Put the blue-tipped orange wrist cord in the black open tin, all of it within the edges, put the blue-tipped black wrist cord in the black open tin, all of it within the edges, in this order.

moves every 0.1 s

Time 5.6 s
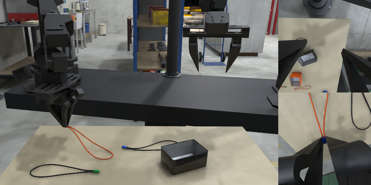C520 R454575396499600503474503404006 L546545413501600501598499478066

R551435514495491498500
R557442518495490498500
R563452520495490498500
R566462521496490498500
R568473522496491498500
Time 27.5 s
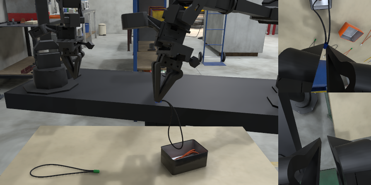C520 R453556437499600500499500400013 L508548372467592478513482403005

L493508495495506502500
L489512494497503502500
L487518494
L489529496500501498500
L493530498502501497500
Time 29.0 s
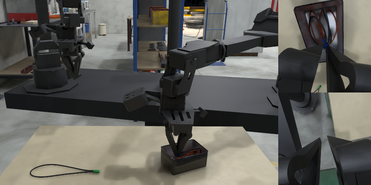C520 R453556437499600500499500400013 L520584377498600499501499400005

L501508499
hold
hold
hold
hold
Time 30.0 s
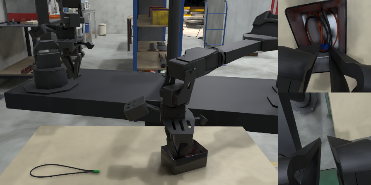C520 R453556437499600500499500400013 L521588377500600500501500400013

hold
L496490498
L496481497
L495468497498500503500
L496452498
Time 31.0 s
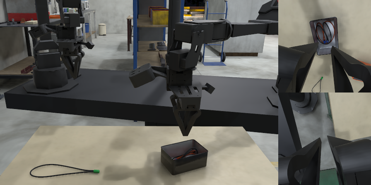C520 R453556437499600500499500400013 L525567380500600500501500400024

L533441523
L527454519
L518467512
hold
hold
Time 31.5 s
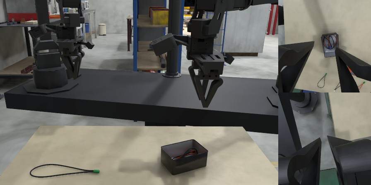C520 R453556437499600500499500400013 L535556386499600500501500400040

hold
hold
hold
hold
hold
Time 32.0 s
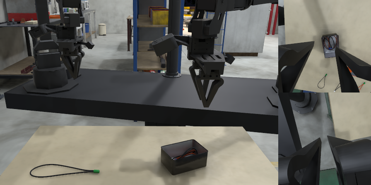C520 R453556437499600500499500400013 L535556387500600500501500400040

hold
hold
hold
hold
hold
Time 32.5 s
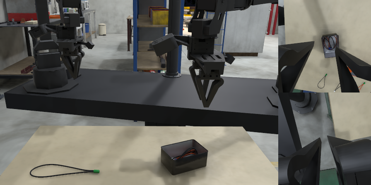C520 R453556437499600500499500400013 L535556387500600500501500400040

hold
hold
hold
hold
hold
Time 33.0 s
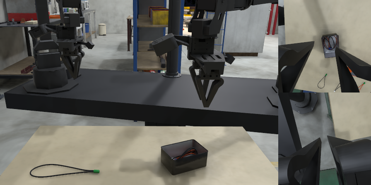C520 R453556437499600500499500400013 L535556387500600500501500400040

done
